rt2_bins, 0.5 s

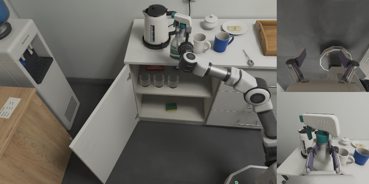R 571 -627 1038, 12 -99 2, -99 -12 0, 29. L 563 247 716, 0 0 -100, 0 -100 0, 96. Camera 612 232 1672, 15 -59 -80, -99 -13 -9

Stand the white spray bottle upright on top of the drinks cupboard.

0 128 71 115 127 127 126 202 128 128 128 128 128 128 0
